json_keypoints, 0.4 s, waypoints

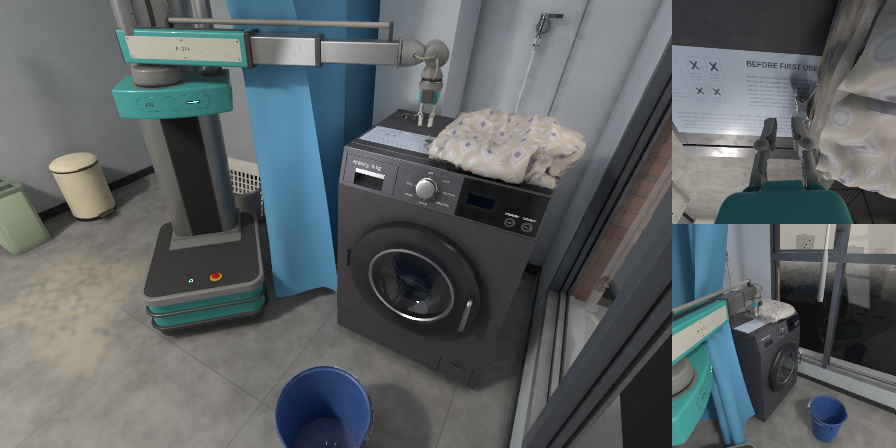R 373 802 917, 0 0 -100, 62 79 1, 16. Camera 1363 263 1292, -79 20 -57, 24 97 1
{"arm": {"points": [372.1, 801.6, 1037.5, 361.5, 787.9, 917.4, 383.6, 816.1, 917.6]}}

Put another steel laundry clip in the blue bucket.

{"arm": {"points": [356.3, 825.6, 1037.2, 348.6, 807.2, 917.2, 364.8, 844.7, 917.3]}}
